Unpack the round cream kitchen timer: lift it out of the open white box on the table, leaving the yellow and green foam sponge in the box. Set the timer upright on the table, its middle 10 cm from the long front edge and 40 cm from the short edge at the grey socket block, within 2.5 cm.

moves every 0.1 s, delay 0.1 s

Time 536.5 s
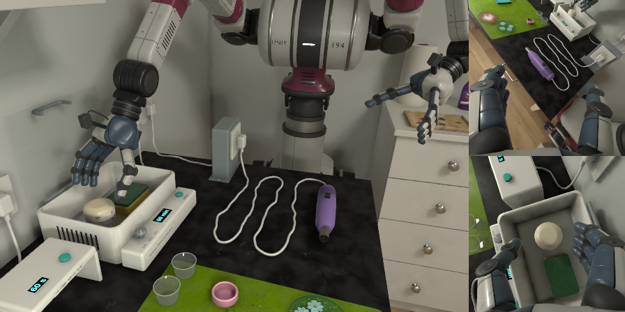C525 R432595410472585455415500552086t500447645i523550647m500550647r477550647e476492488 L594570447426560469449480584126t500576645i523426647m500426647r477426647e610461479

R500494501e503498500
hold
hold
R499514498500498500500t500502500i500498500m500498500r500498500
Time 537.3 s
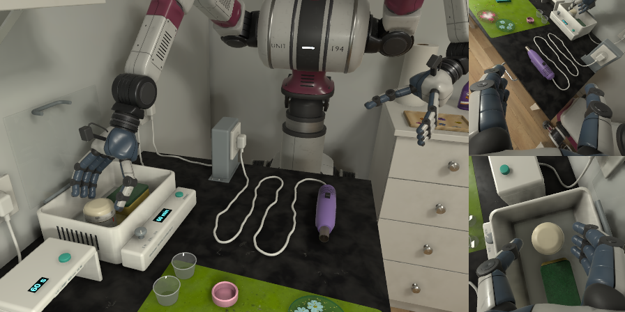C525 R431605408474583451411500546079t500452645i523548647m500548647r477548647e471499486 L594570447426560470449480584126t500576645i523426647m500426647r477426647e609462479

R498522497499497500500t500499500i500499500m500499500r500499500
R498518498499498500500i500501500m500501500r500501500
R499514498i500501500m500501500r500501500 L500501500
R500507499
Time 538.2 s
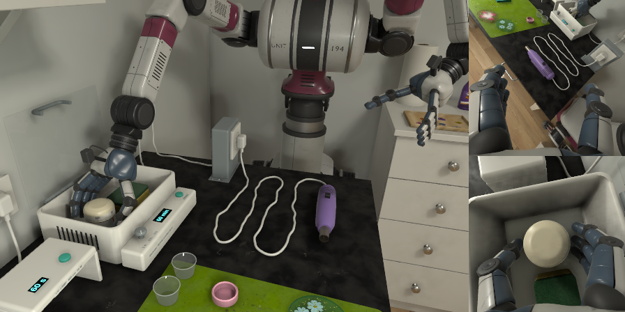C525 R430612407475582449409499542078t500452645i523547647m500547647r477548646e468506485 L595570447426560470449480584126t500576645i523426647m500426647r477426647e609462479

Rt500509500i500488500m500488500r500487501
Rt500511500i500490500m500490500r500488500
Rt500499500i500495500m500501500r500488500
Ri500495500m500501500r500488500
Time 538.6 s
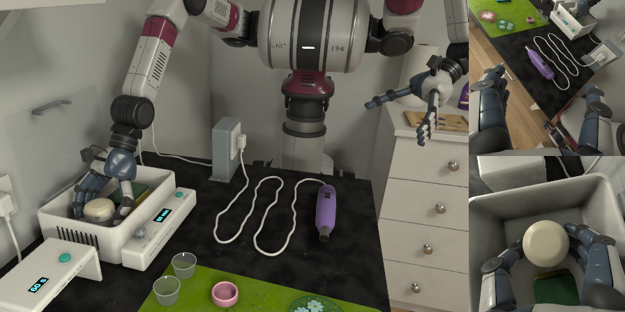C525 R430612407475582449409499542058t500461645i523534647m500536647r477541647e468506485 L595570447426560470449480584126t500576645i523426647m500426647r477426647e609462479

Rt500504499i500499500m500496499r500501500
Rt500512498i500496499m500492499r500501500
Rt500519496i500494498m500490498r500498499
Rt500518496i500493498r500496499
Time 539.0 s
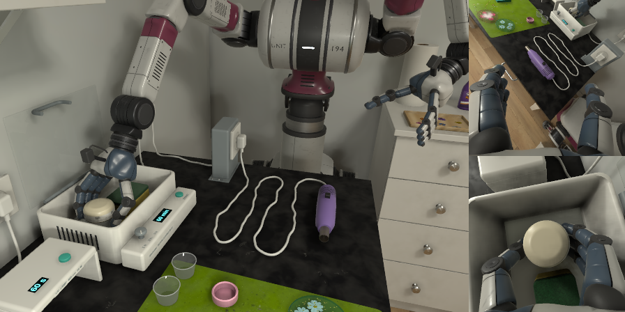C525 R430612407475582449409499542057t500462645i523531647m500537647r477537646e468506485 L595570447426560470449480584126t500576645i523426647m500426647r477426647e609462479

Rt500518496i500492498m500488498r500493499
R501503500i500491499m500486499r500493500
Rt500516497i500490498m500485498r500494500
Rr500496500
R501502500
R501494500
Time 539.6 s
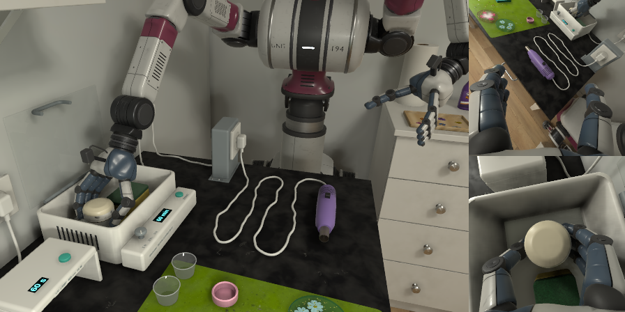C525 R430612407475582449409499542056t500464645i523531646m500538647r477536646e468506485 L595570447426560469449480584126t500576645i523426647m500426647r477426647e609462479

R502485500
R504471499
R509463499
R519461496499500501500
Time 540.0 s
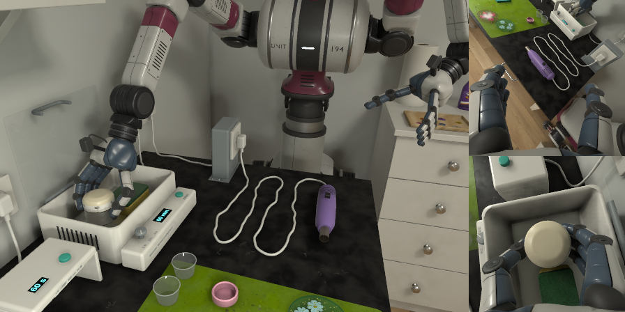C525 R431604407476582449409500543056t500464645i523531646m500538647r477535646e469501487 L594570447426560469449480584126t500576645i523426647m500426647r477426647e609462479

R530464494498498502500
R542471492498494504500
R549480491497491504500
R553489490497488503500
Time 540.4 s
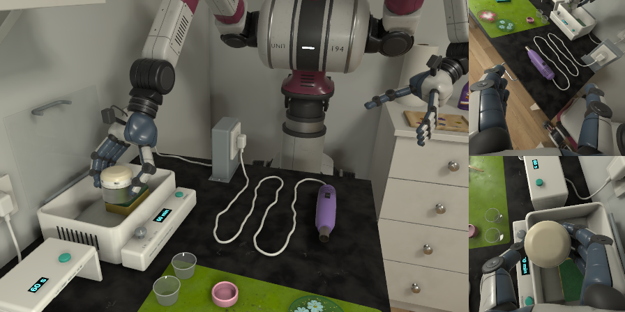C525 R446590404475580445407497537056t500464645i523531646m500538647r477535646e480489488 L594570447426560470449480584126t500576645i523426647m500426647r477426647e609462479

R554496489498486502500
R553500489499483500500
R553502490500481499500
R551504490501481498500
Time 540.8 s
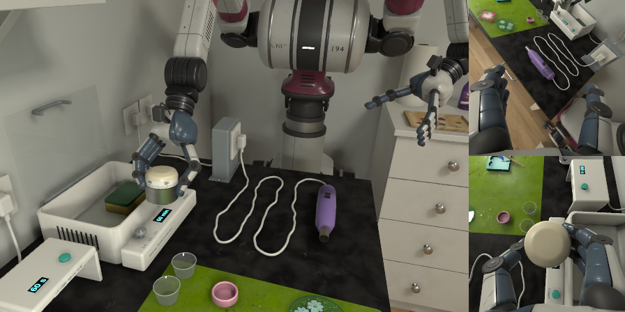C525 R469589399487578438401496516056t500464645i523531646m500538647r477535646e488486489 L595570447426560470449480584126t500576645i523426647m500426647r477426647e609462479

R549506490501481498500
R548508490501480498500
R548508490501480498500
R549510490501480498500
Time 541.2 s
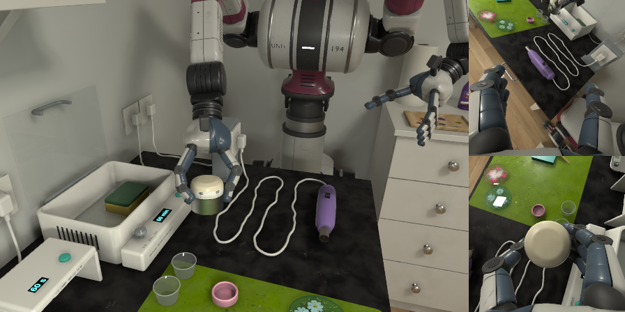C525 R490591395506579439401498488056t500464645i523531646m500538647r477535646e485489487 L594570447426560470449480584126t500576645i523426647m500426647r477426647e609462479

R551511489501481499500
R551512489501481500500e498526488
R552513489501482500500
R551515489502484500500
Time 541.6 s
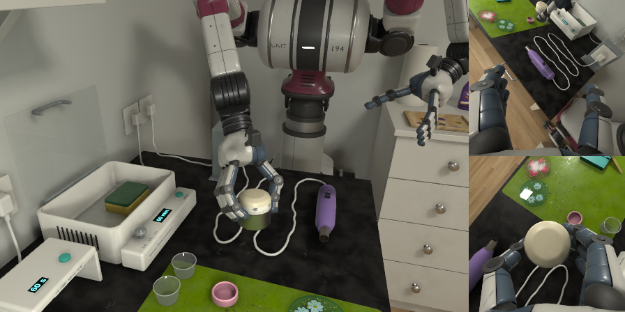C525 R513596390522580444408498461056t500464645i523531646m500538647r477535646e484498483 L594570447426560469449480584126t500576645i523426647m500426647r477426647e609462479

R551517490503485500500
R549519490502487500500
R547520490501489500500
R540521492501493500500
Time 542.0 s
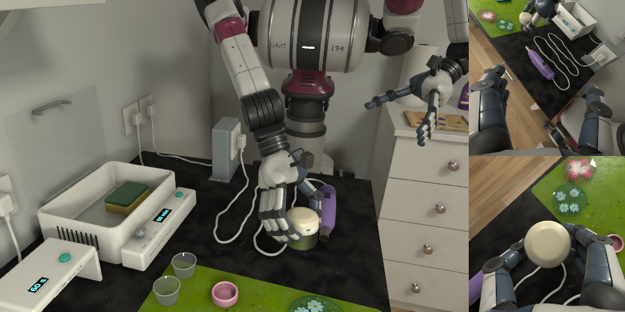C525 R537605385534582454419500441056t500464645i523531646m500538647r477535646e494516475 L594570447426560469449480584126t500576645i523426647m500426647r477426647e609462479

R532522494500496500500
R521520496
R513516498
R506509499
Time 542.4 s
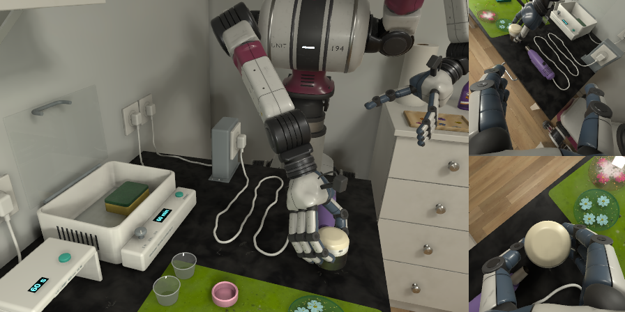C525 R547613383535582456422500438056t500464645i523531646m500538647r477535646e502526473 L594570447426560469449480584126t500576645i523426647m500426647r477426647e609462479

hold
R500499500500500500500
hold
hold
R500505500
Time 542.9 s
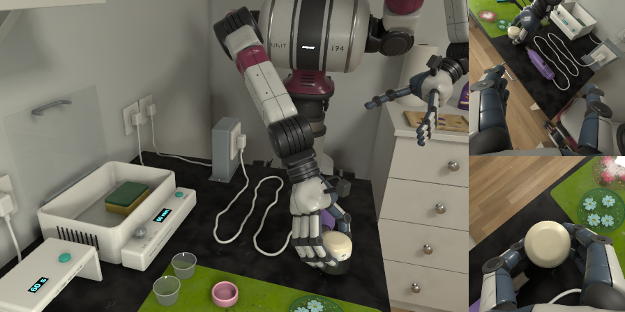C525 R548614383535582456422500438056t500464645i523531646m500538647r477535646e502527473 L594570447426560470449480584126t500576645i523426647m500426647r477426647e609462479

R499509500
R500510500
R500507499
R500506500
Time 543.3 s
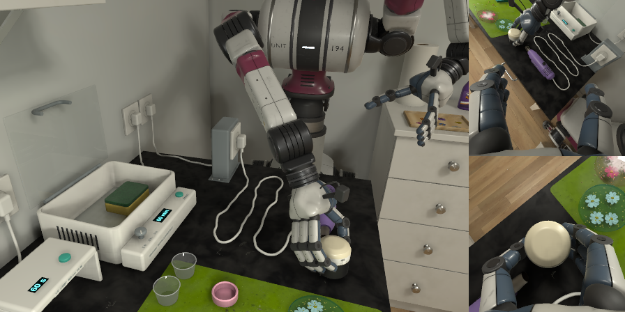C525 R547617383535582456422500438056t500464645i523531646m500538647r477535646e503530473 L594570447426560470449480584126t500576645i523426647m500426647r477426647e609462479

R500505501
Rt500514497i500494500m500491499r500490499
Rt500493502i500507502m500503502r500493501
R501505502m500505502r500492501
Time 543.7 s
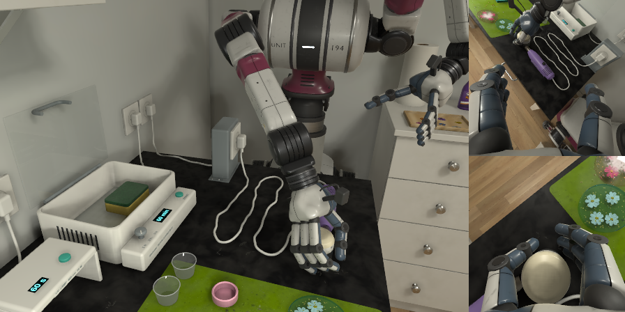C525 R547618382535582455422499438027t500479642i523521644m500524645r477535645e503531473 L594570447426560470449480584126t500576645i523426647m500426647r477426647e609462479

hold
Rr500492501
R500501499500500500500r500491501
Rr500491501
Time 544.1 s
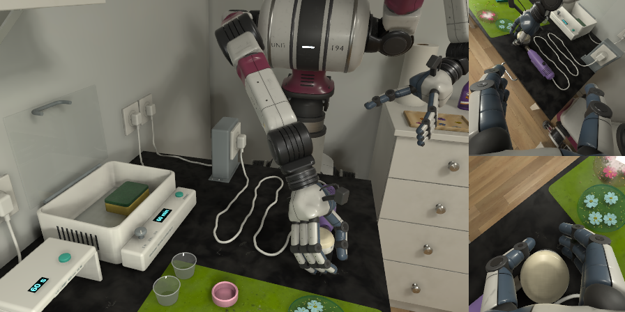C525 R547618382534582454422498438040t500471644i523529646m500528647r477533646e503531473 L594570447426560470449480584126t500576645i523426647m500426647r477426647e609462479

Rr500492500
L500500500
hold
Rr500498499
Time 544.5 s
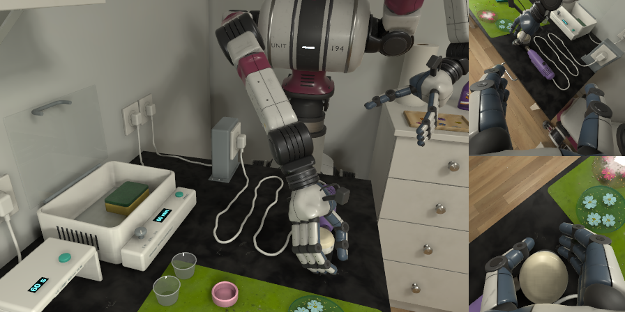C525 R547618382534582454422498438041t500470644i523529646m500528647r477525647e503531473 L594570447426560470449480584126t500576645i523426647m500426647r477426647e609462479

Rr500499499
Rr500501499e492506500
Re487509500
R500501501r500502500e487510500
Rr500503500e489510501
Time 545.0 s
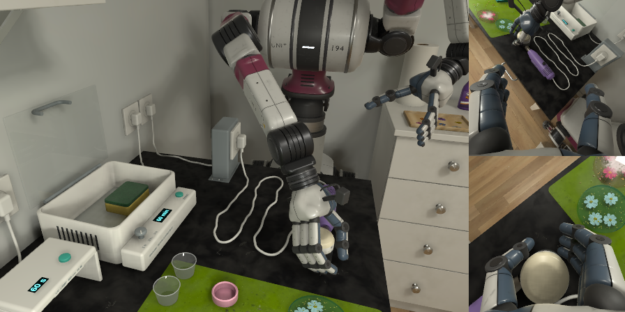C525 R547618382534582454422498438041t500470644i523529646m500528647r477525646e501532473 L594570447426560470449480584126t500576645i523426647m500426647r477426647e609462479

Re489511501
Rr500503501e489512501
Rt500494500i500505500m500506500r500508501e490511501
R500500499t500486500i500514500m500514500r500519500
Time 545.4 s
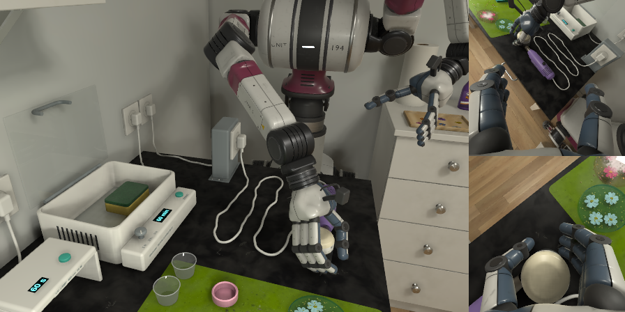C525 R547618382534582454422498438041t500470644i523529646m500528647r477527646e496537474 L594570447426560470449480584126t500576645i523426647m500426647r477426647e609462479

R500499499t500482500i500517500m500518500r500524500
R500499500i500514500r500525499
R500498501t500491500r500509500
R499498501501501500500r500499500
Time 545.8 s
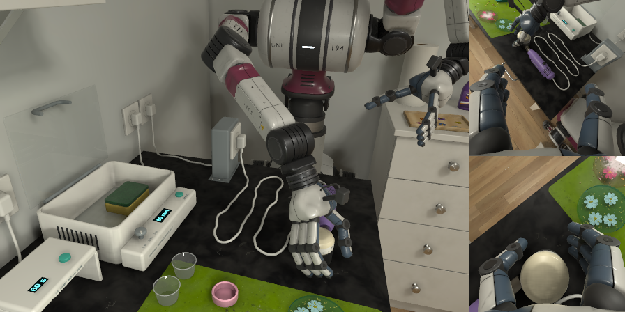C525 R547618382534582454422498438071t500455645i523544647m500544647r477548646e495538474 L594570447426560470449480584126t500576645i523426647m500426647r477426647e609462479

R499498502501503500500
R499498504501504501500
R498498505502505501500r500498500
R497499507503506501500
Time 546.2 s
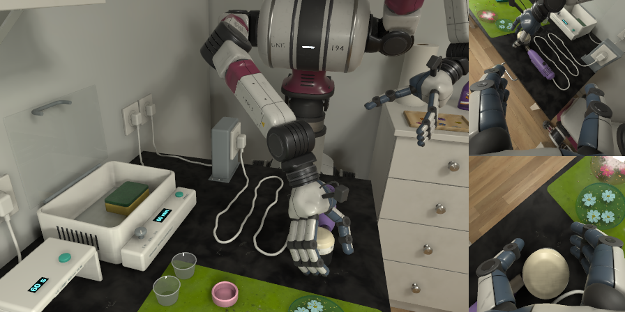C525 R546617383532583454419499441078t500452645i523547647m500547647r477548646e495535474 L594570447426560470449480584126t500576645i523426647m500426647r477426647e609462479

R496500507503507501500
R496500507503507501500
R496500508503507501500
R497500508503507501500
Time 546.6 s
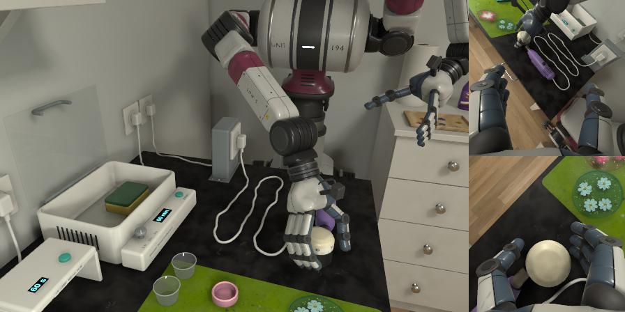C525 R545617386526585455413500450078t500452645i523547647m500547647r477548646e496528474 L594570447426560470449480584126t500576645i523426647m500426647r477426647e609462479

R497501508503507501500
R496502507503506501500
R496501507503506501500
R496502507e499495500
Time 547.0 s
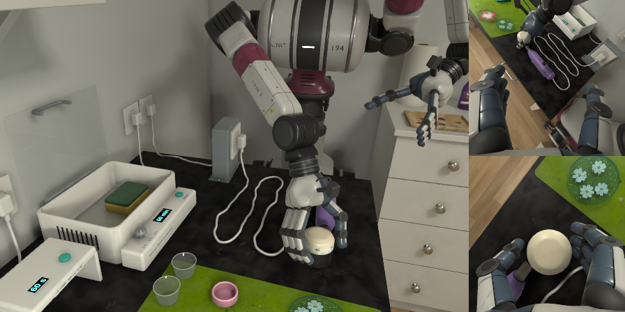C525 R543617389521587456409501458078t500452645i523547647m500547647r477548646e498524474 L594570447426560470449480584126t500576645i523426647m500426647r477426647e609462479

R497502507
hold
R499500501
hold
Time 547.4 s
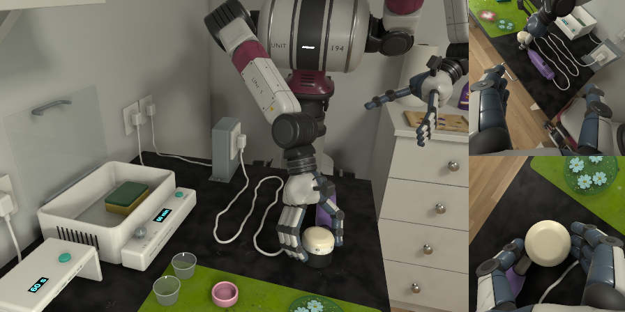C525 R542618391520588456408501461078t500452645i523547647m500547647r477548646e497522474 L594570447426560470449480584126t500576645i523426647m500426647r477426647e609462479

hold
R500501500500501500500t500505500i500495500m500495500r500495500
Rt500512500i500488500m500488500r500488500
Ri500488500m500488500r500488500
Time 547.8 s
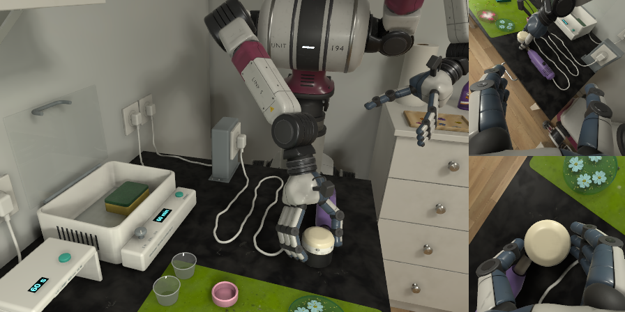C525 R542618392519588456408501461074t500453645i523545647m500545647r477545646e497522474 L594570447426560470449480584126t500576645i523426647m500426647r477426647e609462479

Rt500511500i500488500m500488500r500488500
R500500500t500503500i500501500m500499500r500499500
Rt500504500i500499500m500498500r500499500
Rt500510498i500497499m500495499r500498499
Rt500516497i500493499m500491499r500494499
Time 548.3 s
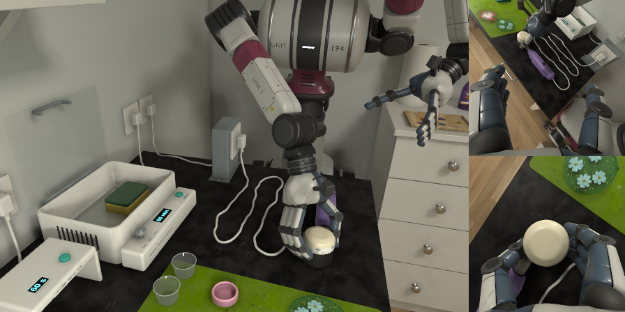C525 R542618392519588456408501462058t500462645i523535646m500538647r477535646e498522474 L594570447426560470449480584126t500576645i523426647m500426647r477426647e609462479

Rm500490498r500494499
Rt500516497i500491499m500485498r500492499
Rt500516497
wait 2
R501495499500499500500
R503490497
R506487491500497500500
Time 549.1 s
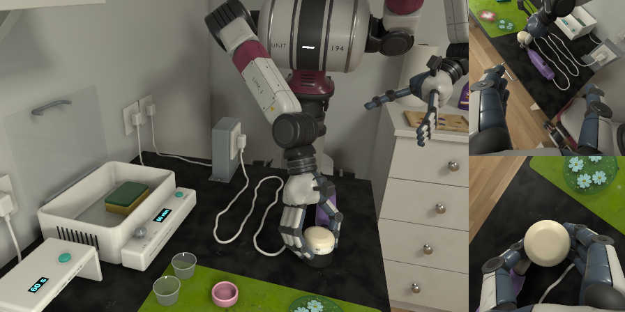C525 R542617391519588457408501461056t500464645i523532646m500537647r477532646e497522474 L594570447426560470449480584126t500576645i523426647m500426647r477426647e609462479

R509489487500495500500
R509495485500494500500
R510499485500495500500
R508502489500496500500
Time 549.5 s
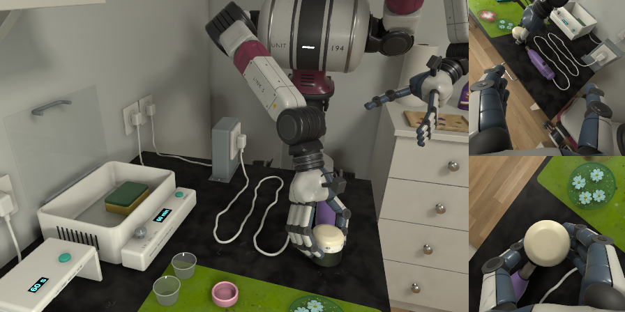C525 R545613387522588458410501455056t500464645i523532646m500537647r477532646e498526474 L594570447426560470449480584126t500576645i523426647m500426647r477426647e609462479

R505504493
hold
R501501499
hold
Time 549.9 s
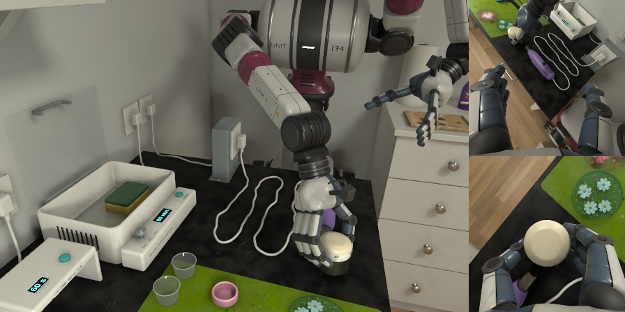C525 R547615383523588459412501452056t500464645i523532646m500537647r477532646e502533473 L594570447426560470449480584126t500576645i523426647m500426647r477426647e609462479

hold
R500503500
R500506500
R500507500
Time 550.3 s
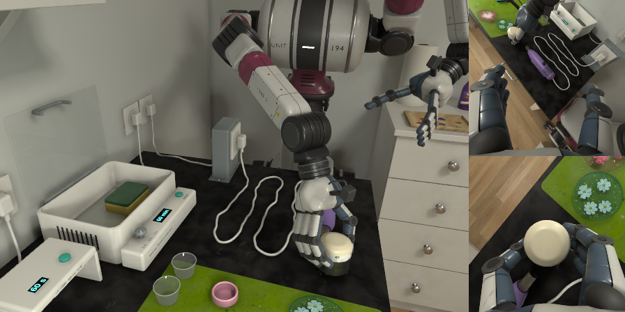C525 R547615383523588459412501452056t500464645i523532646m500537647r477532646e502533473 L594570447426560470449480584126t500576645i523426647m500426647r477426647e609462479

R500505500
R500504501
R500502500
R500501500
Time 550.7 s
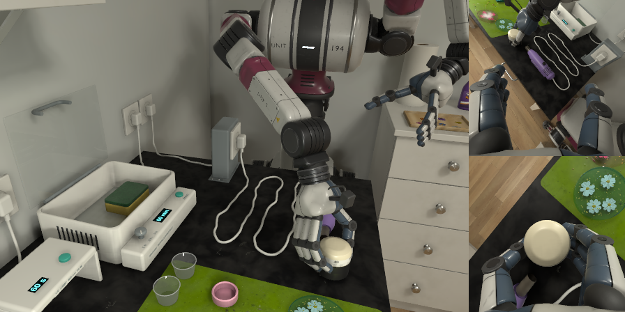C525 R547618383523588459412501452056t500464645i523532646m500537647r477532646e503535473 L594570447426560470449480584126t500576645i523426647m500426647r477426647e609462479

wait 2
Rt500508499i500496500m500493500r500497500
R500500500t500499500i500499500m500499500r500499500
R500499500t500498500i500501500m500501500r500502500
R500497500t500497500i500503500m500503500r500503500
R500491500t500497500i500504500m500504500r500504500
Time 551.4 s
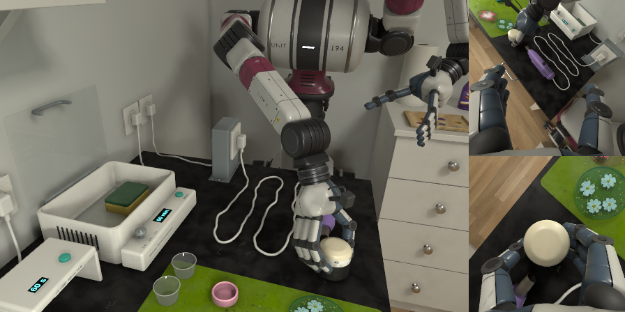C525 R547618383523588459412501452059t500462645i523533647m500539647r477533646e503535473 L594570447426560470449480584126t500576645i523426647m500426647r477426647e609462479

R499484501t500493500i500510500m500508500r500510500
R498474503t500485500i500518500m500515500r500517501
R497465505t500485500i500517500r500517500
R494458510499499499500m500508499r500512500e478461505
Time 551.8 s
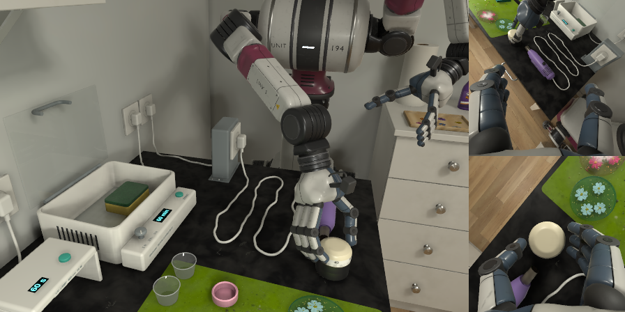C525 R547609384523588458412501452078t500453645i523545647m500549647r477545647e501529473 L594570447426560470449480584126t500576645i523426647m500426647r477426647e609462479

R490456516498499498500e472455509
R487458522497500498500r500503500e471451514
R485464526497500498500e473453517
R486474525i500501500
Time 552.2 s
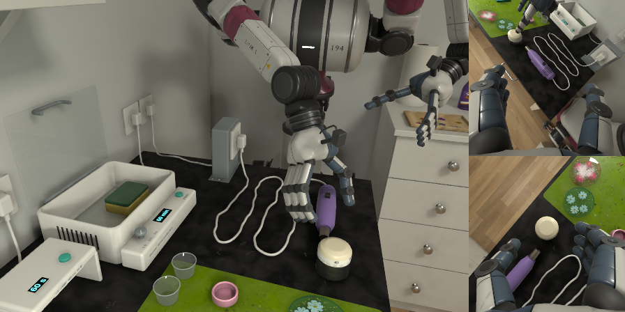C525 R543591391525586455412500452091t500445645i523553647m500554646r477553647e491510477 L594570447426560470449480584126t500576645i523426647m500426647r477426647e609462479

R488484520499500499500
R494492512
hold
hold
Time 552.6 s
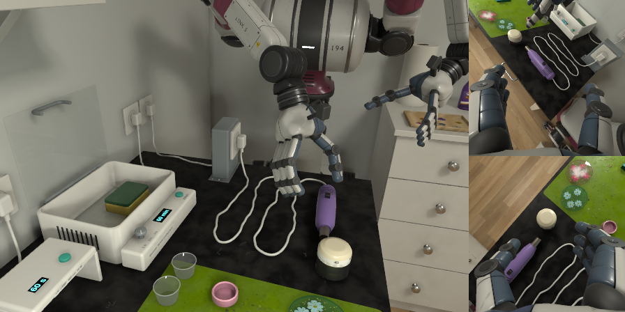C525 R539585398526584453412500452092t500445645i523554647m500554646r477554647e485497483 L594570447426560470449480584126t500576645i523426647m500426647r477426647e609462479

hold
hold
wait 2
R501500499
hold
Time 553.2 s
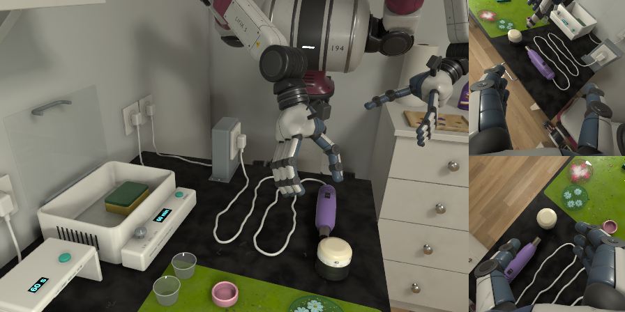C525 R539585398526585453412501452092t500445645i523554647m500554646r477554647e485497483 L594570447426560470449480584126t500576645i523426647m500426647r477426647e609462479

hold
hold
hold
hold
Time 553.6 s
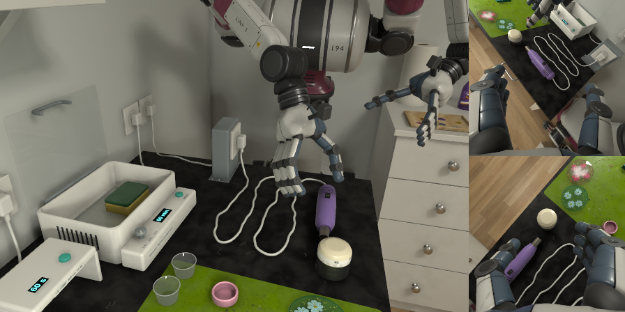C525 R539585398526585453412501452092t500445645i523554647m500554646r477554647e485497483 L594570447426560470449480584126t500576645i523426647m500426647r477426647e609462479

hold
hold
hold
hold
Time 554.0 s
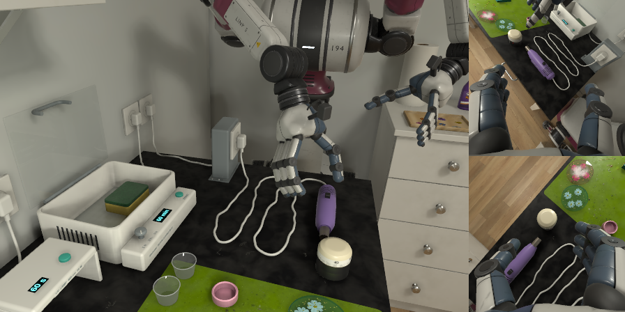C525 R539585398526585453412501452092t500445645i523554647m500554646r477554647e485497483 L594570447426560470449480584126t500576645i523426647m500426647r477426647e609462479

hold
hold
hold
hold
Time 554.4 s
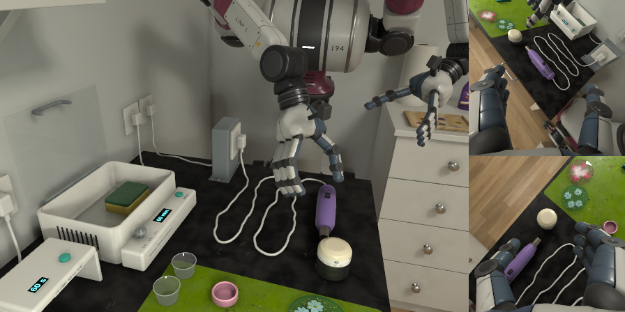C525 R539585398526585453412501452092t500445645i523554647m500554646r477554647e485497483 L594570447426560470449480584126t500576645i523426647m500426647r477426647e609462479

done
